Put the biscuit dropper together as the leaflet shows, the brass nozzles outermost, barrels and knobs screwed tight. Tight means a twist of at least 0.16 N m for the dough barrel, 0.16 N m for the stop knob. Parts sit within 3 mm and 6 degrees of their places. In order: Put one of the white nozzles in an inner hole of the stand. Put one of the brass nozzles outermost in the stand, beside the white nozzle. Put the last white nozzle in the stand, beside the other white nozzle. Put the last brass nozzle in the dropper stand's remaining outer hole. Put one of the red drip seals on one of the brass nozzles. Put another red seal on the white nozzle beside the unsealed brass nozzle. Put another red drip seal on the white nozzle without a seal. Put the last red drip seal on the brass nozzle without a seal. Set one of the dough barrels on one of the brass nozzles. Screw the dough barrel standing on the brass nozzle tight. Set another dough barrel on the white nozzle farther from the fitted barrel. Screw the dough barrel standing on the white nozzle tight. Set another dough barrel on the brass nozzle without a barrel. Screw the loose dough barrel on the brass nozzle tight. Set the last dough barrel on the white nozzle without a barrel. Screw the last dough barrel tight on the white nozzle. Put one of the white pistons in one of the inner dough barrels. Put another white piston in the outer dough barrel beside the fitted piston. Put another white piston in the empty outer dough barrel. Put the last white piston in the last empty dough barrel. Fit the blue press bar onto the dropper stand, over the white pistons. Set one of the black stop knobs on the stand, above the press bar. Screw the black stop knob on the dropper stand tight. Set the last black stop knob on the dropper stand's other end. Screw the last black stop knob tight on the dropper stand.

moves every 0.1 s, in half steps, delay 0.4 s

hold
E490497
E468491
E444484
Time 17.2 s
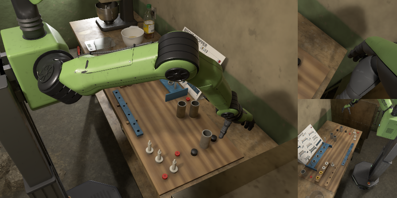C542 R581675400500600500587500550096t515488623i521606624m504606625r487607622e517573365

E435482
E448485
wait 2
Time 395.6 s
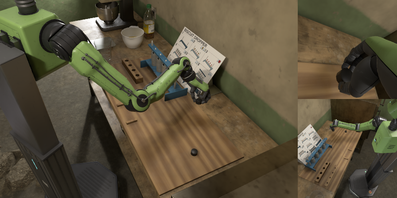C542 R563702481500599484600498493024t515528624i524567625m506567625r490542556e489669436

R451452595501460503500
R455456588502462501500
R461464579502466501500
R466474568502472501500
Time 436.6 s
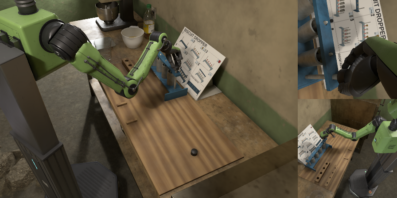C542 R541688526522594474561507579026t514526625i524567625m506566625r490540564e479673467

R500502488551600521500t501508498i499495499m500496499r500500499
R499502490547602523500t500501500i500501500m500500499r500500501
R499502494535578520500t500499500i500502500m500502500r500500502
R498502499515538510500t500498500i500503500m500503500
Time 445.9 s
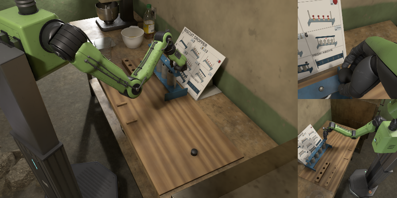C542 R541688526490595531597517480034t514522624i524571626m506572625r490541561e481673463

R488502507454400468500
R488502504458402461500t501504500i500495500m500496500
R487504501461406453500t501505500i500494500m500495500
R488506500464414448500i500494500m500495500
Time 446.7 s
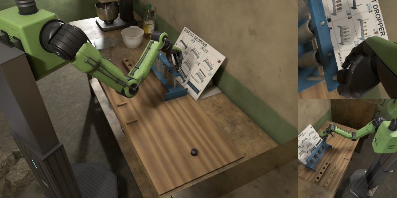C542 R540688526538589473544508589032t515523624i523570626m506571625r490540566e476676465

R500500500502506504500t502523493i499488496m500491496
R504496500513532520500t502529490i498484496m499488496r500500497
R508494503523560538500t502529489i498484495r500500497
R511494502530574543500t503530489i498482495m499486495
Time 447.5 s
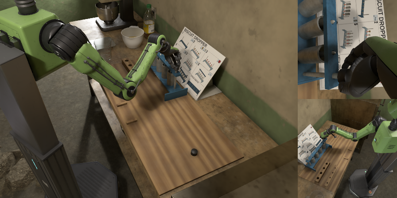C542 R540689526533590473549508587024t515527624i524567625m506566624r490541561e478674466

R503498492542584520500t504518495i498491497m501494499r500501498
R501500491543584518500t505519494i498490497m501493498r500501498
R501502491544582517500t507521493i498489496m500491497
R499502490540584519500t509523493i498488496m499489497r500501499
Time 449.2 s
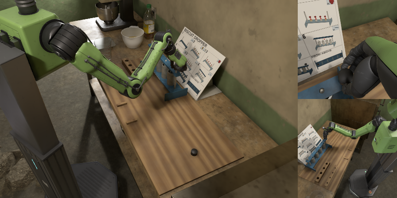C542 R541689525492591541590524463025t506527623i525566625m506568624r490543555e481673462

Rt506497501i499504500m500501501r500499505
Rt504499500i499500500m500499500r500499506
R499500502497492498500
R500498504483458489500
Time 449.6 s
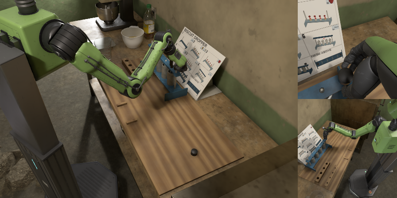C542 R541689525492591541590524463038t509521624i525573625m506575625r490541558e481673463

R500498507466422478500t501500500
R501498510455404478500r500500501
R500498512449402479500
R497498512450400477500
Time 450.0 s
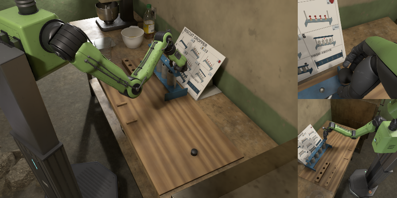C542 R541689526491592538592522468041t514519624i524575625m506575625r490540565e481673463

R492500512451400473500
R490500508454400468500
R488502504457402460500t500504500i500496500m500496500
R486506500461404453500t500510500i500495500m500490500
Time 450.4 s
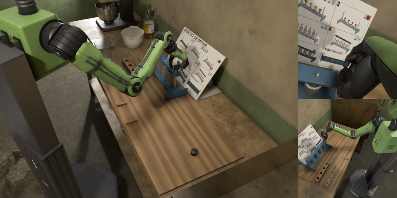C542 R541688526491600504597507523041t515519624i524575625m506575625r490540566e482672465

R487506499466414449500t500506500i500495500m500495500
R491504499479446465500t500503500i500495500m500495500
R497502501491480487500t500498500i500495500m500500499
Rt500510498i499495499m500494498r500500499
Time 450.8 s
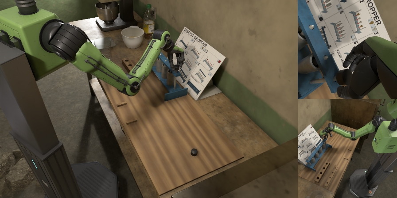C542 R541688526531591473551508586036t515521624i524573625m506572625r490540566e476676465

Rt501522494i499490497m500489496r500500497
R500500500502506504500i499492497
R504496500513530520500m499492497r500500497
R509494501523558538500t501521493i499492498m499491497r500500497
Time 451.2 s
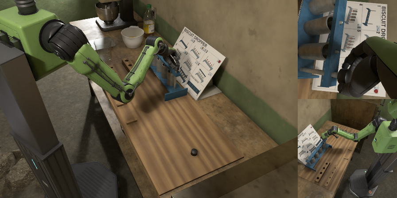C542 R540689526557579477523512597029t515524624i524569626m506568626r490540566e473679461

R511494502530572543500i499491498
R510494499533578538500t505524492i498490497m500489496r500500497
R510494495533580533500t509528490i498490497m500488496
R509494494537582528500t512531489i498489497m499486495r500501497
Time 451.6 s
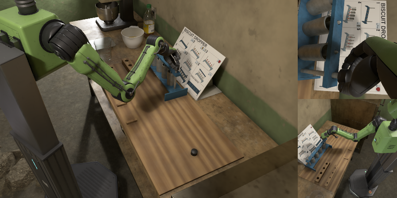C542 R540689526550583475531510595025t515527624i524567625m506566625r490540563e474678463

R505496492538582522500t514530489
R504496491539582520500t517528489r500501498
R502498489541582517500t520525491i497491497m500487495r500501499
R501498487541578514500t524523492i497492497r500501499
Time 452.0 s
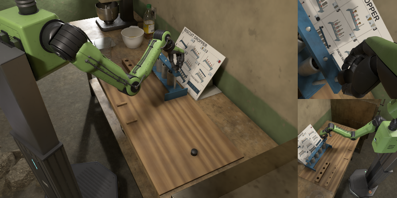C542 R541689526509597480575507566023t507528623i524565624m506566624r490540559e480672467

R500498493525550509500t524522493m500487495r500501499
R500498500509520504500t523519494
Rt522518494i498489496m499490496
hold
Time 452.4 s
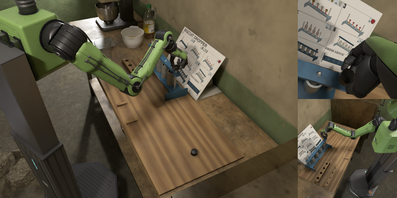C542 R541689526490599510599508515020t502531622i524564625m506567625r490542557e481672464

Rt512514496i498491497m500495498
Rt505504500i499497500m500499500
Rt500499500i500501500m501501500
Rt501498500i500502500m501502500
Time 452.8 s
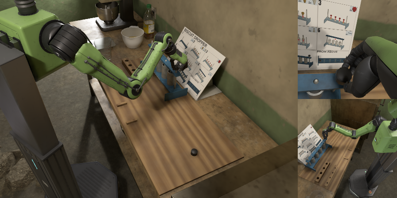C542 R541689524490597524599512494017t507532622i524566625m506562623r490543556e481673462

Rt502497500i500503500m501503500
Rt502496500i500504500m500503500
Rt508490502i500506501m500508501r500498504
R499500502t510489502i500504500m500509501r500497506
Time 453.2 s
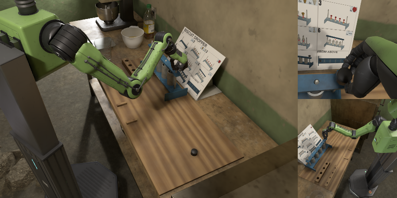C542 R541689525490597524599512494020t504531622i524568625m506564624r490543556e481673462

Rt509492502i500502500r500498507
R499500497t504498501m500502500r500500506
R499500497496494500500m500499500
R500500504477458492500r500500502
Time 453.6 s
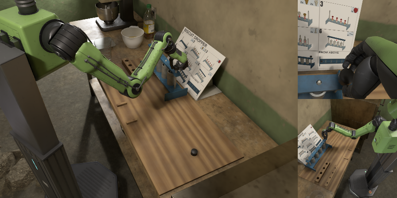C542 R541688526490597524599512494038t511520623i524574625m506573625r490541559e481673463

R498498511458420485500t500501500r500500501
R496498514452404479500
R492502512452400474500
R490502508454400468500
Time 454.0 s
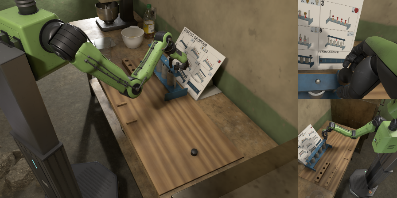C542 R541689525490597520599511499042t515518624i524574625m506575625r490540565e481673463

R488502504456400462500t500504500i500497500m500496500
R487504501459402452500t500507500i500493500m500493500
R487504501464412448500t501508499i500497500m500497500r500500499
R490504501477446466500t500502500i500498500m500498500r500500501
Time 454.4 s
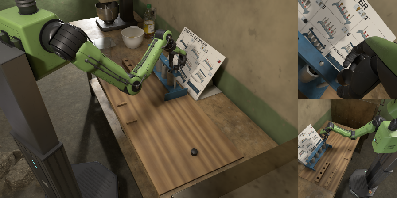C542 R541689526512597479572506569041t515519624i524574625m506575625r490540566e480673467

R497500501494486491500t500499500i500496500m500496500
R506498502510528518500r500500501
R511498502521558537500i500501500m500495500
R512496500530574543500t501510498i499496499m500496498r500500499
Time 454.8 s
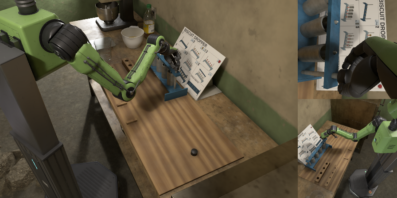C542 R540689526556580476524512596030t515525624i524570625m506570625r490540566e473678462

R509496497533578538500t502522494i498490497m500492496r500500497
R508496495534580532500t503524493i499489497m499491496
R506496494537580528500t505525492i499490497m499489496r500500497
R505496492538582522500t507527491i498489497m499487495r500500497
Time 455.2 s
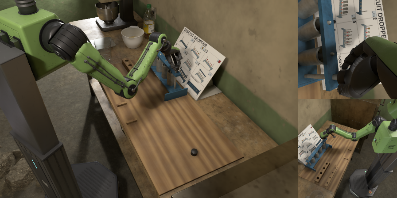C542 R541689527534590473548509587029t515523624i524568625m506566625r490540566e476676465

R505496492540582519500t510529489i497488496m500485494r500500497
R503498488541582517500t514528490r500500497
R501498487541576514500t518528490r500500497
R500498488525550509500t522526491m498484494
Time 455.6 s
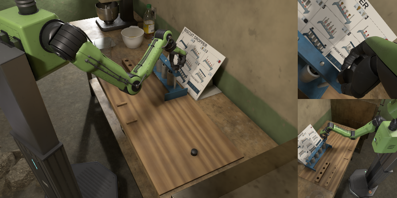C542 R541689527499599489587507548023t508528623i524564625m506567624r490540563e481672467

R499498494509520504500t524524492i498491497r500501497
Rt524522493i498489496m498486495
Rt524521493
Rt513517496i498492498m499490497r500501499
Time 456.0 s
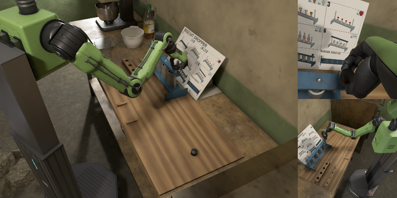C542 R541689526490597522599510498020t502530622i524564624m508567624r490541559e481673463

Rt506505499i499497499m500497499r500500501
Rt500499500i499501500m501501500
Rt501498500i499502500m501502500
Rt501497500i500503500m500503500
R498500499t501496500i500504500m500504500
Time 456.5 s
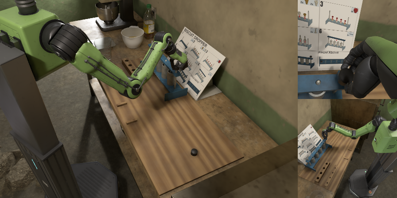C542 R541689526490597524599511495019t504530622i525564625m506566624r490542556e481673462

Rt507489502i500509500m500509500r500499504
Rt510491502i499507500m500506500r500499506
Rt509494502m500502500r500499506
Rt506499501r500500504
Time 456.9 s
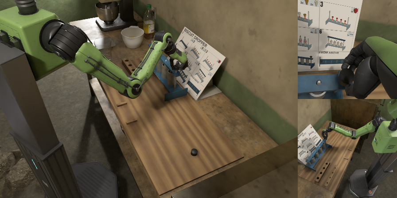C542 R541688526490597524599511494026t502527621i525567625m507570625r490541557e481673462

R500496500t503497501i500503501m500502501r500500503
R500476500
R499458497500502500500t501498500
R509462479496506500500i500501500
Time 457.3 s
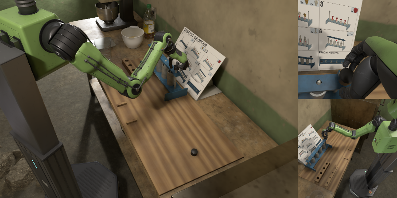C542 R541689526490597524599511494042t512518624i524575625m507576625r490540564e481673462

R517484456491508499500
R525524435484504495500
R529560421480498494500
R529582421475490494500
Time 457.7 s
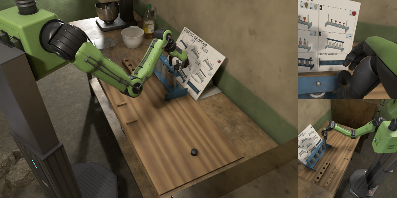C542 R541683525491597524599511492047t514516624i524578626m507578626r490540566e483671463

R529588426473482494500
R526590434474478493500
R522590440478474493500
R516586449481474493500
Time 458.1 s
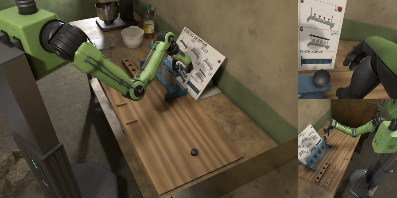C542 R547690510495599512599507490047t515516624i524578626m507578626r490540566e484673451

R514580459487476494500
R511572472491478496500
R506562483492482497500
R500538493497490498500
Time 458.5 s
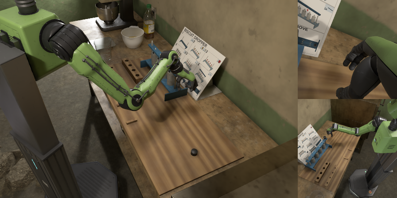C542 R552710496499600493600502507047t515516624i524578626m507578626r490540566e481676440

hold
hold
R500498500500500500500
B500500499
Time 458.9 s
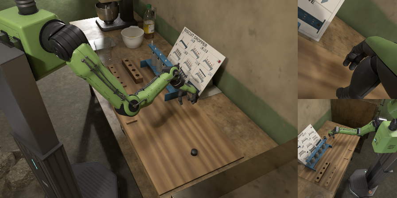C542 R554725490503599486598500522047t515516624i524578626m507578626r490540566e479677436

B500500491
B500500477
R499500497 B500500460
R500500496 B500500446
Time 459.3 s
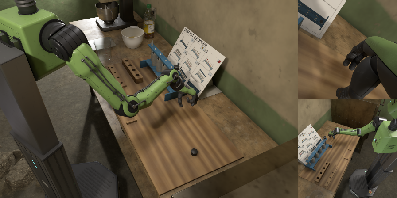C542 R554725490503599486598500522047t515516624i524578626m507578626r490540566e479677436

B500500437
R499500497 B500500432
B500500431
B500500434
